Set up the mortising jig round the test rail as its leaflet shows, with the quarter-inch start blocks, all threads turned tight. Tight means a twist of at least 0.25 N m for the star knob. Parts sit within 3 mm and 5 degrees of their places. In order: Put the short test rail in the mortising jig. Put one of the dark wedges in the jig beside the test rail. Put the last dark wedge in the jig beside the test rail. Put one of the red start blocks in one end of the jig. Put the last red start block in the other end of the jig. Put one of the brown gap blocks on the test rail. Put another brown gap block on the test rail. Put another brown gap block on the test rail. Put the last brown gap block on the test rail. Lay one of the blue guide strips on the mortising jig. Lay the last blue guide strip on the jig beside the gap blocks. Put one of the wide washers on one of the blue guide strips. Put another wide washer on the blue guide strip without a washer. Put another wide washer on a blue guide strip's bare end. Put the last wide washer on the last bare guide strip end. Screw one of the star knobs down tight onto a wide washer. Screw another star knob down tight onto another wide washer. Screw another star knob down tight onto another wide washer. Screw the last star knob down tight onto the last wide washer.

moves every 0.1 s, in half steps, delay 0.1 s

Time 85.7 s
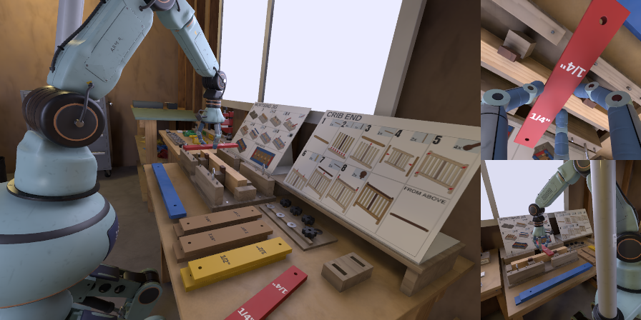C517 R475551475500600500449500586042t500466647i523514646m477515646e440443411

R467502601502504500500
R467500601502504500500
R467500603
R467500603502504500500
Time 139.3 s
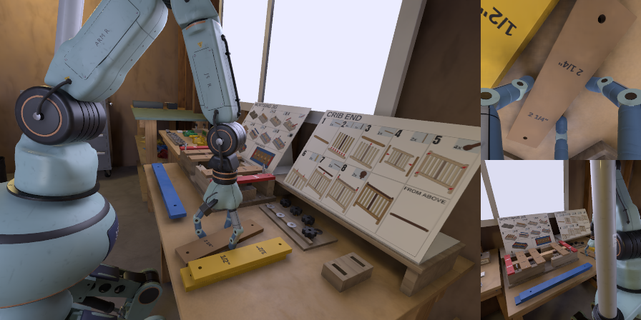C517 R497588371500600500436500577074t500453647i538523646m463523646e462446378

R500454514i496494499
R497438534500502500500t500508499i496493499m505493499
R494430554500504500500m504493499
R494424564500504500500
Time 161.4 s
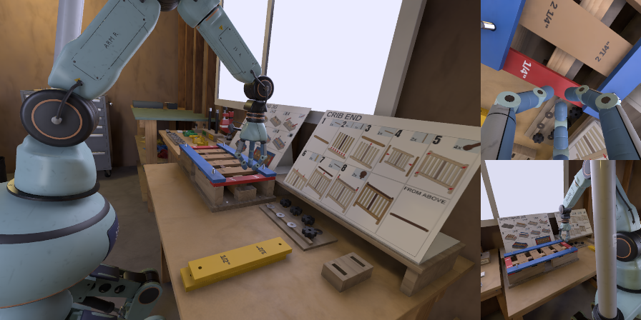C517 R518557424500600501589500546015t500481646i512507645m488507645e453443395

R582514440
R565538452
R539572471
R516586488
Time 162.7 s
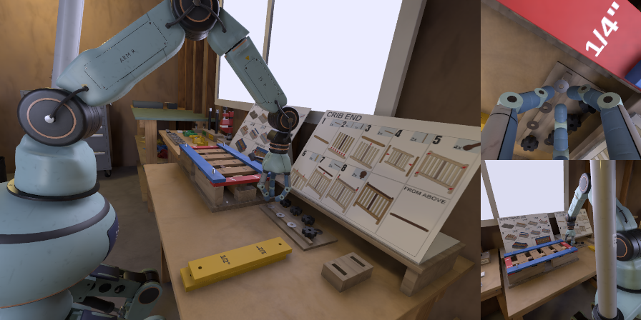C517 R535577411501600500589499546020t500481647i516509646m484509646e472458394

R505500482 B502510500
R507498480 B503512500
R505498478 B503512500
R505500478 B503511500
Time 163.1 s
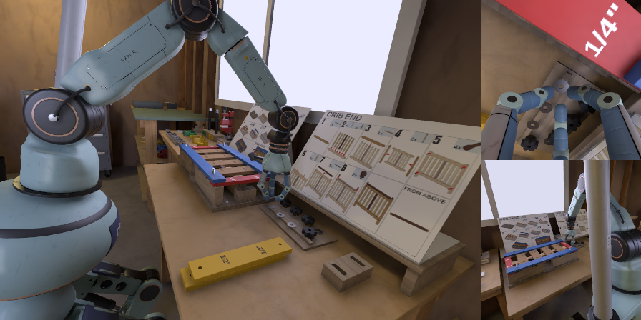C517 R535577412501600500589499546020t500481647i516509646m484509646e471458397

R505500482 B502508500
R502500490 B501505500
hold
R500500498
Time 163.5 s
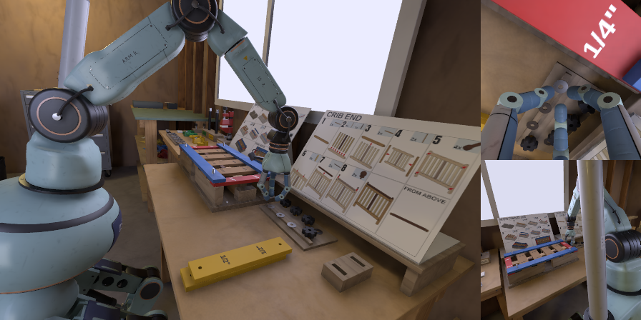C517 R535577412501600500589499546020t500481647i516509646m484509646e471457399

hold
hold
hold
R500518502
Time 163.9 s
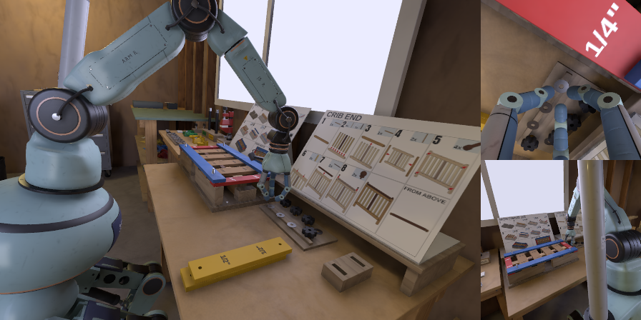C517 R535577411501600500589499546020t500481647i516509646m484509646e471457399

R500534502
R500534500
R500524500
R500512500
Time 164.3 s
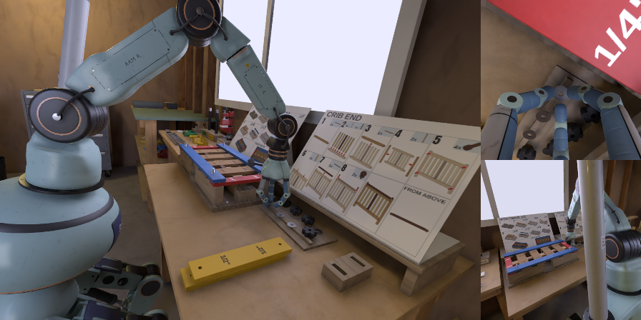C517 R535583412500600500589500546020t500481647i516509646m484509646e473460400

hold
hold
Rt500506500i497498501m504498501
Rm504498501
Rt500506500i496498500m505498500
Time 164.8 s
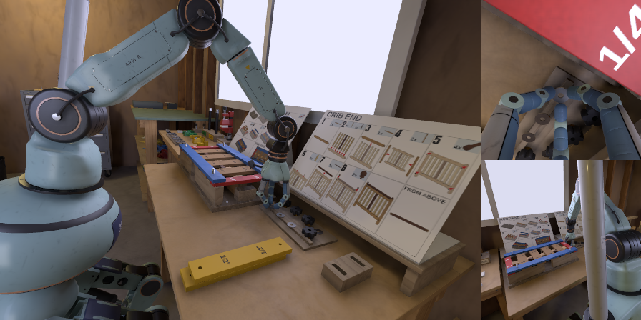C517 R535584412501600500589499546017t500484647i515508647m485508647e474461400

Rt500506500i495497500m506497500
Rt500506500i495497500
Rt500506499i499500499m504498499
Rt500503498i495497497m506497497
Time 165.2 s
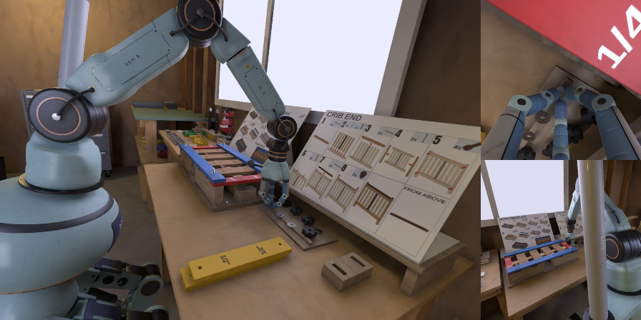C517 R535583412501600500589499546009t500490648i512507648m488507648e473461400

Rt500506496i491495495m510494494
R500500500
R500490500
R500488500
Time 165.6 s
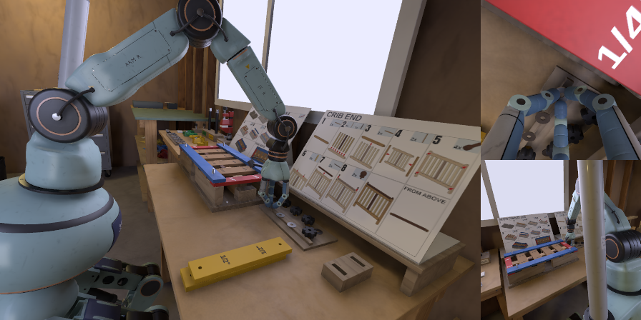C517 R535583412501600500589499546010t500490647i513507648m488507648e473461400

R500492500
hold
hold
hold
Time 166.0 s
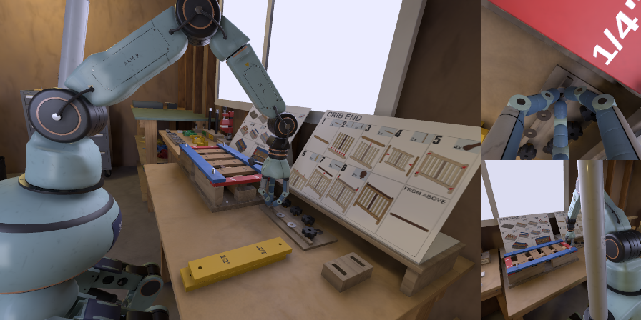C517 R535582412501600500589499546009t500490647i512507648m488507648e473460399

R500476500
R500450500
R500438500
R500434500
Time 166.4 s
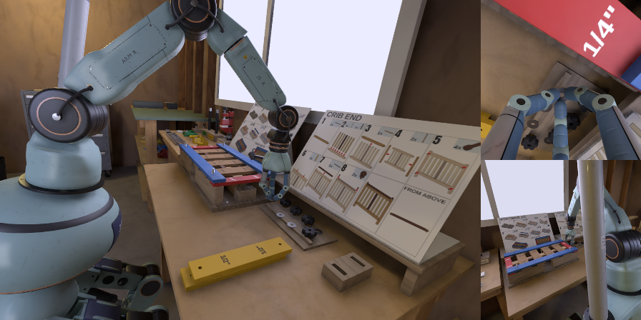C517 R535575412501600500589499546009t500490647i512507648m488507648e470457399

R500434502
R500438506
R501444522
R503452542
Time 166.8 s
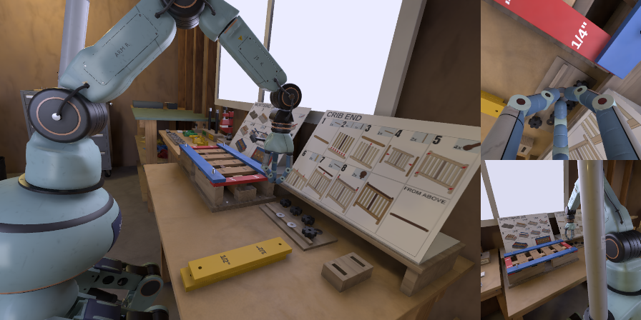C517 R535560413501600500589499545009t500490647i512507648m488507648e464451398

R500464568
R493474586
R475484597
R461494599
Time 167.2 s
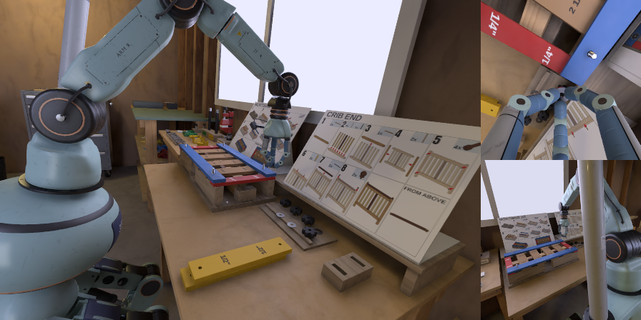C517 R534553429501600500589499545009t500489647i512507648m488507648e462450402

R455500595
R451500597
R451500595
R451500595
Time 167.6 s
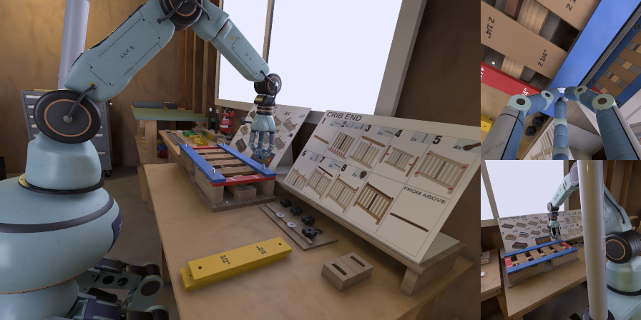C517 R524552450501600500589499545009t500489647i512507648m488507648e458450410

R453502593
R453502595
R453500593
R451500595
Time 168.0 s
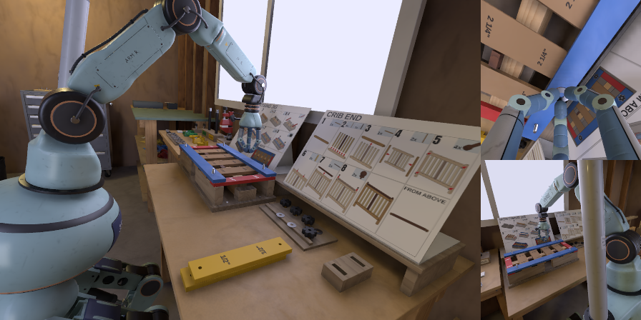C517 R514553471501600500589499545009t500489647i512507648m488507648e455452418

R451500597
R451500595
R451500595
R451500595
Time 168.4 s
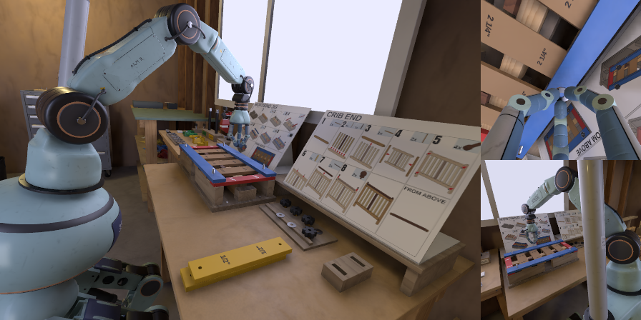C517 R503552493501600500589500545009t500489647i512507648m488507648e453457428

R453500595
R453502593
R453502593
R453502591
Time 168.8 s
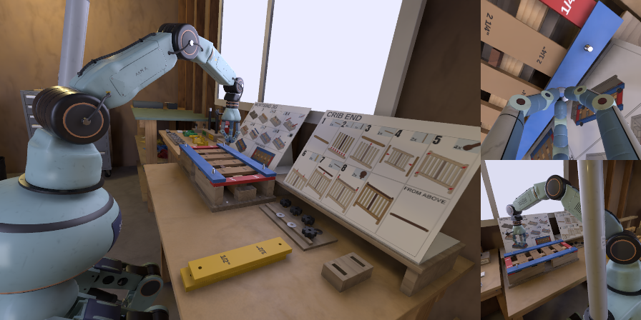C517 R492552514500600500589500545009t500489647i512507648m488507648e450465440

R466510569
R477516547
R489512522
hold
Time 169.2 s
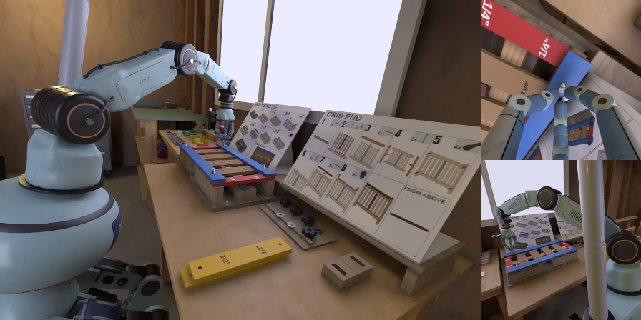C517 R486555527500600500589500545009t500489647i512507648m488507648e448476450

hold
hold
R502504500
R504510500
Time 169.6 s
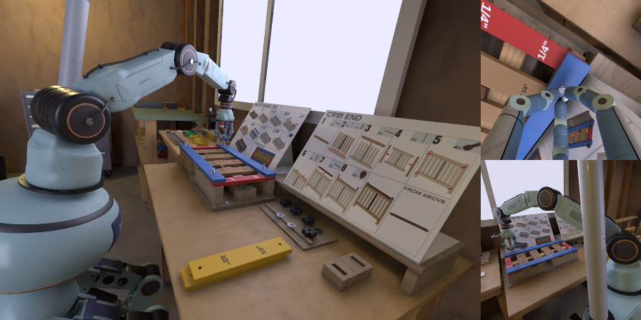C517 R486555527500600500589500545009t500489647i512507648m488507648e447476451

R502514500
R500516500
R500520500
R500522500
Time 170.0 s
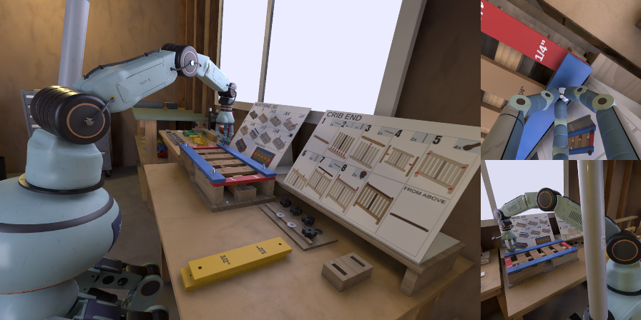C517 R486558527500600501589500545009t500489647i512507648m488507648e448477451

R500514500
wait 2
Ri491495495
Rt500503498i494497497m507497496
Rt500497499i499500498m501500498
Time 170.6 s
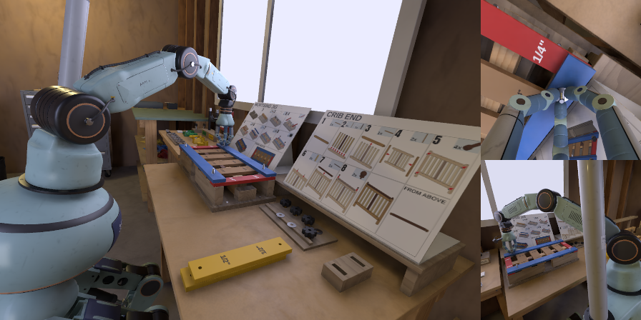C517 R486561527500600500589500545009t500489647i512507648m488507648e448478452

Rt500493500i503502499m497502499
Rt500492500i504503499m496503499
Rt500495500
hold
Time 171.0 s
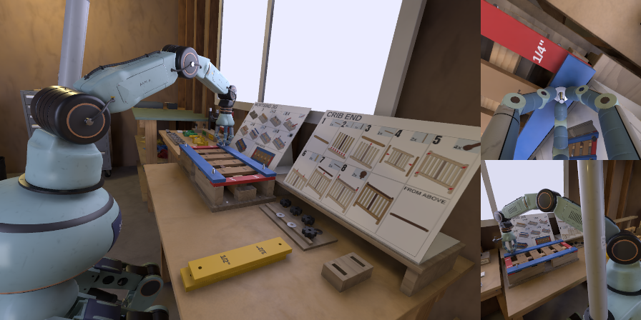C517 R486560527500600500589499545016t500483647i514508646m486508647e448478452

hold
R500496500
R502474496
R506454484
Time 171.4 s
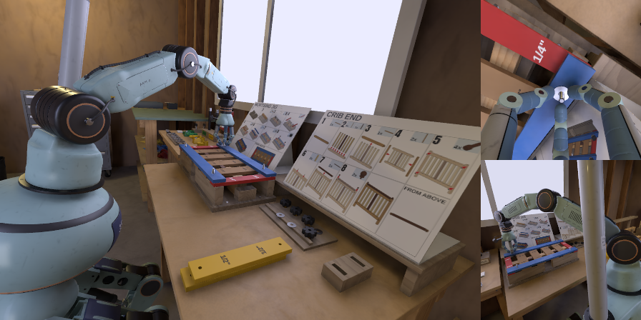C517 R486560527500600500589500545021t500482646i516509646m484509646e448478452

R521460453
R534480421
R543490403
R543496401
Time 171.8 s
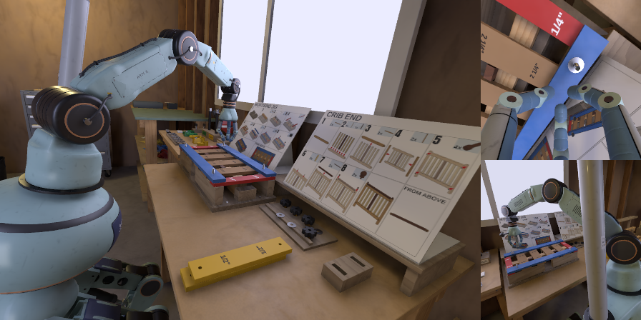C517 R492553515500600501589499545021t500482646i516510646m484509646e449468444

R543500401
R543500401
R543498403
R543500401
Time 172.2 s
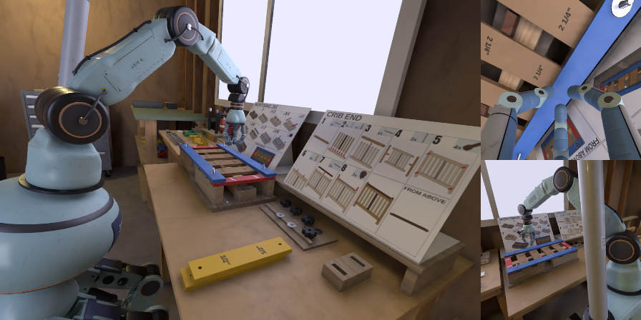C517 R501553493500600501589499545021t500482646i516510646m484509646e451457431

R541500403
R543500401
R543500401
R545500401
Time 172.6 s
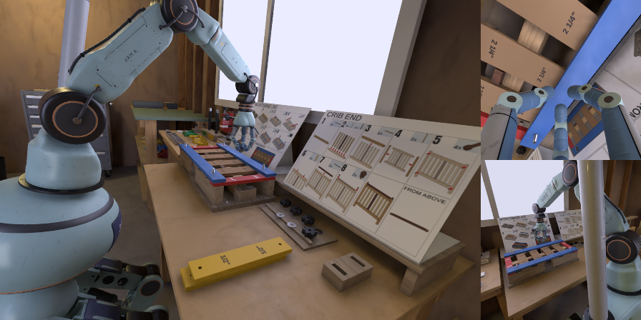C517 R510553471500600501589499546021t500482646i516510646m484509646e453451420

R543500405
R543498403
R543500403
R543500401
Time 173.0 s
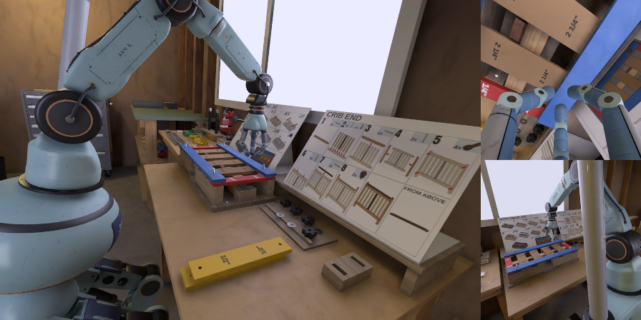C517 R519553449500600501589499546021t500482646i516510646m484509646e454448410

R543502401
R543506403
R543514403
R541526407
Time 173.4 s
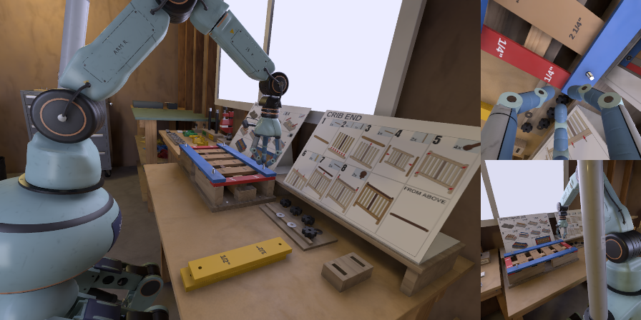C517 R529554427500600501589499546021t500482646i516510646m484509646e457447403

R539542415
R534558423
R530570431
R526574441
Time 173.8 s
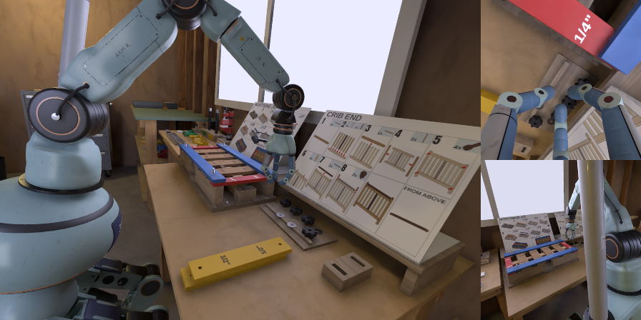C517 R537564409500600501589500546021t500482646i516510646m484509646e465452397

R521564451
R517548464
R509524482
hold
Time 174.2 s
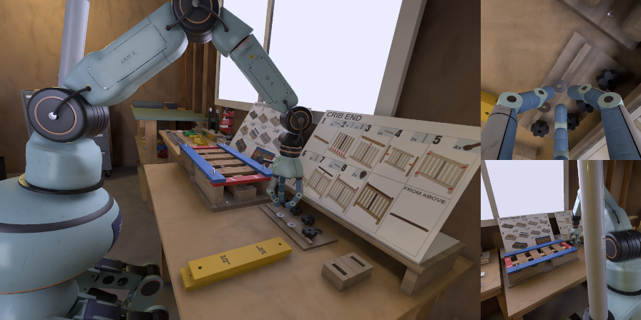C517 R541577399500600500589500546021t500482646i516510646m484509646e473459394

hold
hold
R500518500
R500534500
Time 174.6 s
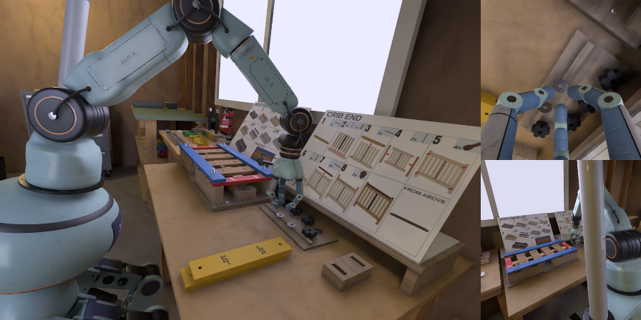C517 R541577399501600500589499546021t500482646i516510646m484509646e474460394

R500534500
R500524500
R500512500
hold
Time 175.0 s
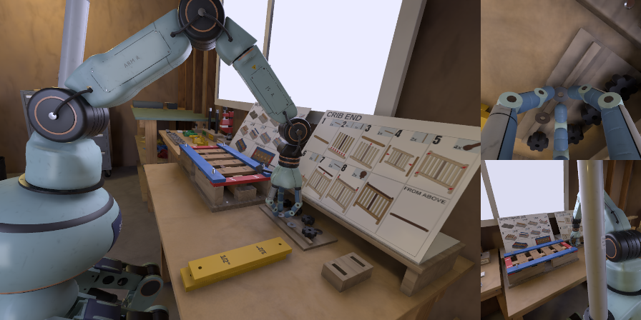C517 R541584399501600500589500546021t500482646i516509646m484509646e477463394

hold
Rt500505500i496498500m504498500
hold
Rt500505500i496498500m504498500
Rt500505500i496498500m504498500
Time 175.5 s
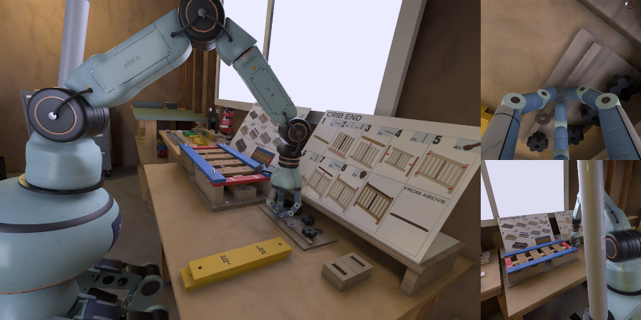C517 R541584399501600500589499546014t500486647i514508646m487508646e477463394

Rt500505500i496498500m504498500
Rt500505500i498499500m505497500
Rt500501499i498499499m502499499
Rt500504497i494496496m506496496
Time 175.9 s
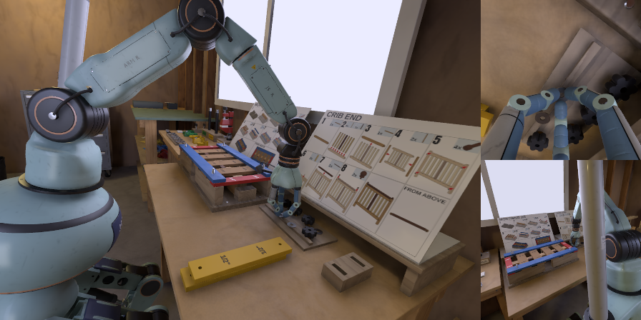C517 R541584399501600500589499546010t500489647i512507647m488507648e477463394

Rt500506497i492495496m508495495
Rt500506497
R500498500
R500490500i492495496
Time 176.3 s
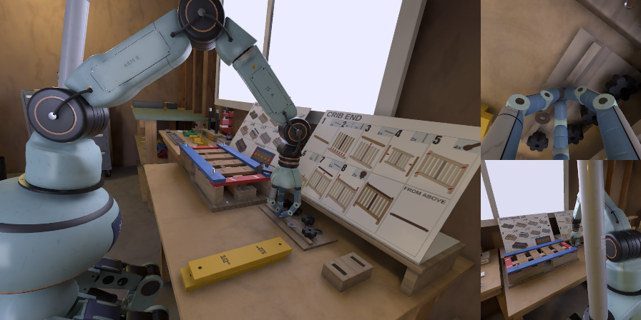C517 R541584399501600500589499546010t500489647i512507647m488507647e477463394

R500486500
hold
R500498500
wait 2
R498476500
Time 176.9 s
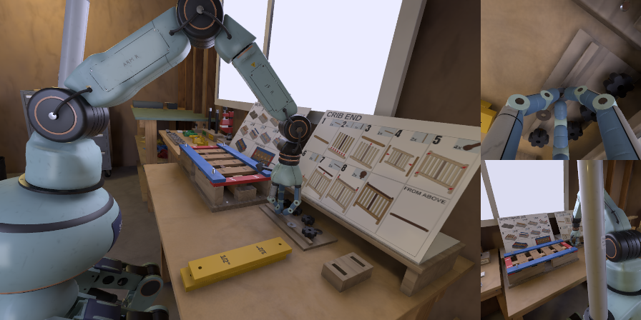C517 R541582399501600500589500546010t500489647i512507647m488507647e476462394

R492452500
R468446503
R442450506
R424448508
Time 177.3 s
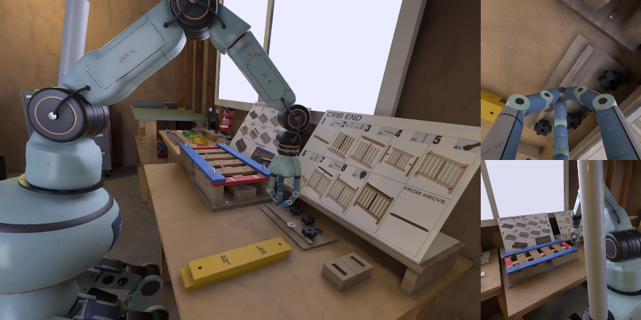C517 R538574399501600500589499546010t500489647i512507647m488507647e471456394

R414448507
R410448507
R406450507
R402456509
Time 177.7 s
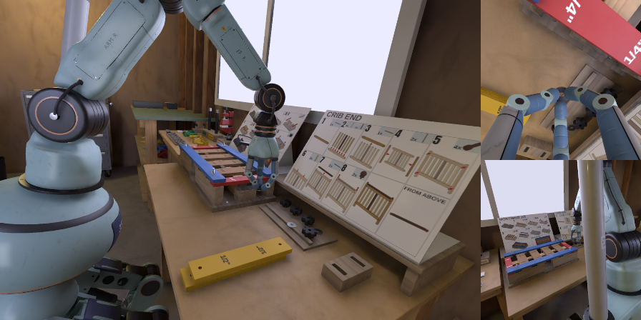C517 R520562401501600500589499545010t500489647i512507647m488507647e454443393

R404466511
R405474525
R409478541
R428488564
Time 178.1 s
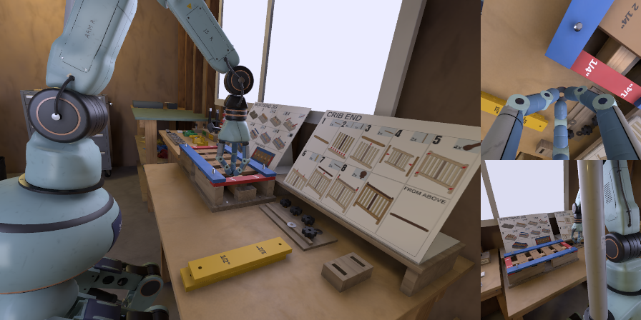C517 R498554405502600500589499546010t500489647i512507647m488507647e435433392

R444496582
R449500593
R449500597
R451500597
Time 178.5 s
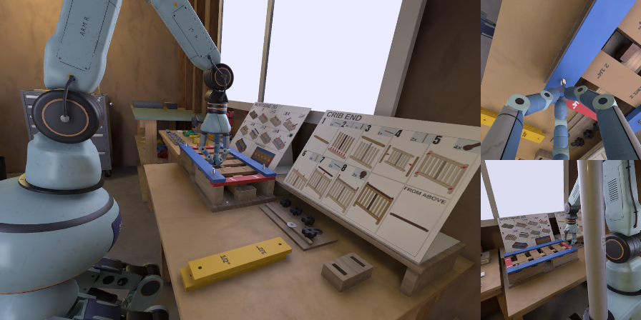C517 R485553421501600500589499545010t500489647i512507647m488507647e427431392

R453500595
R451500597
R449502597
R451502597
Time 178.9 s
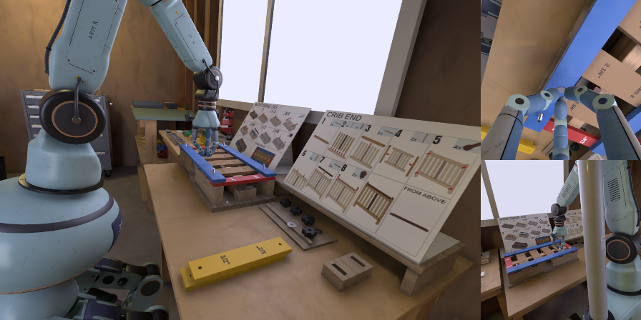C517 R474552442501600499589499545010t500489647i512507647m488507647e428432396

R451500597
R451500597
R451502593
R449502597
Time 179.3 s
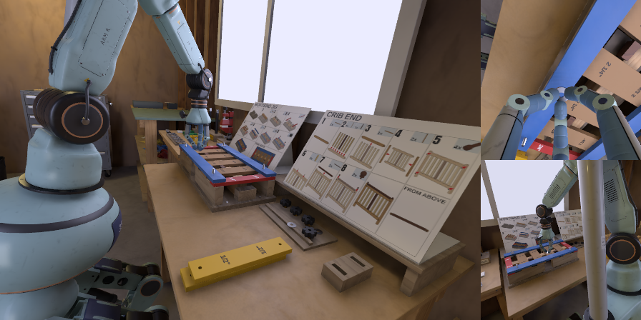C517 R463552463501600500589499545010t500489647i512507647m488507647e430434405

R451502595
R451500597
R451500597
R451502593
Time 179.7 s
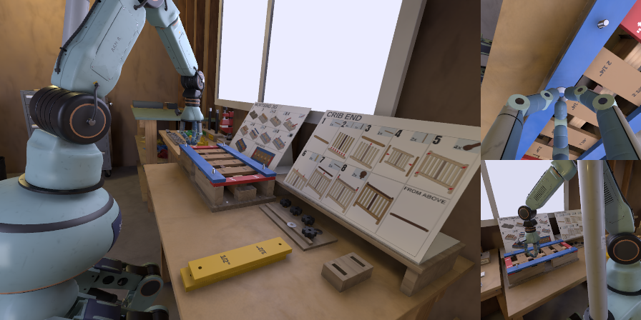C517 R453552484501600500589500545010t500489647i512507647m488507647e431439417

R453504589
R464510567
R477516545
R489510522
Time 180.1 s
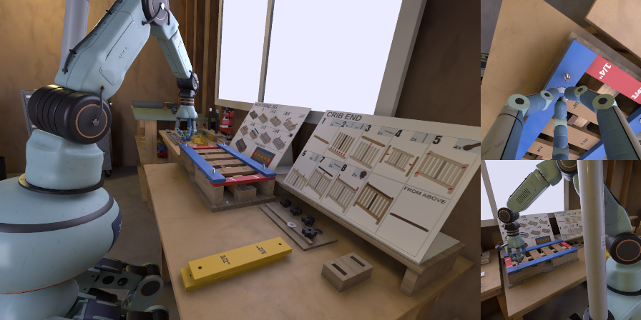C517 R443553502500600500589500545010t500489647i512507647m488507647e429445430

hold
R500500500
R500500500502500500500
hold
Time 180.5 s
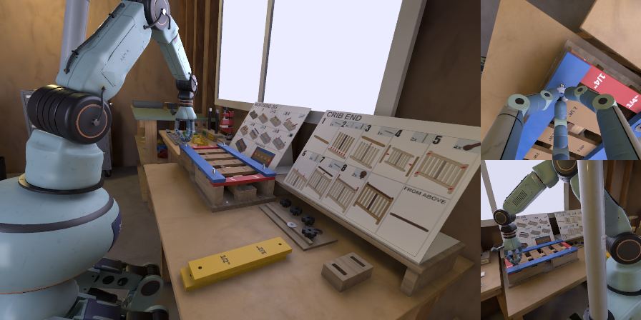C517 R442555505500600500589500545010t500489647i512507647m488507647e429447432

hold
R502506500
R502512500
R502514500
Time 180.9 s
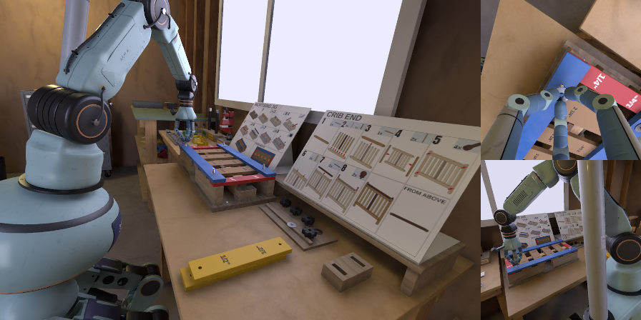C517 R442555505500600501589499545010t500489647i512507647m488507647e429447432

R500514500
R500520500
R500524500
R500516500
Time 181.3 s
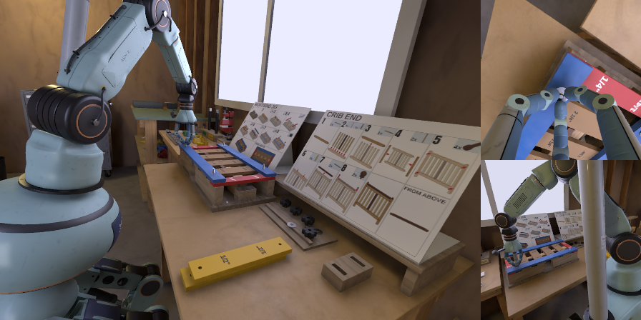C517 R442559505500600501589499545010t500489647i512507647m488507647e430448433

hold
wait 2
Rt500503498i495497497m505497497
Rt500497499i500500498m500500498
Rt500493500i503502499m497502499
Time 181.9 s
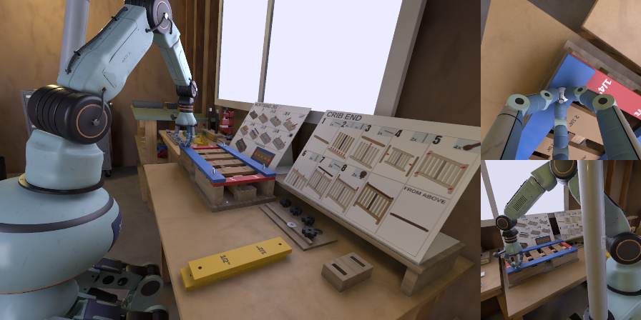C517 R442561505500600501589499545010t500489647i512507647m488507647e430449434

Rt500493500i504503500m496503500
hold
R500496498
R504472496
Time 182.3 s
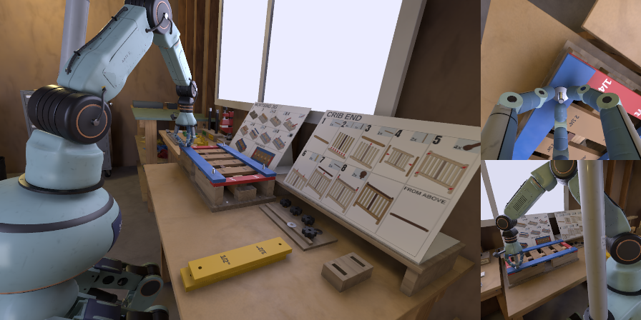C517 R442561505500600501589499545020t500482646i515509646m485509646e430449434

R512452488
R535462461500498500500
R558482436
R570496424500496500500
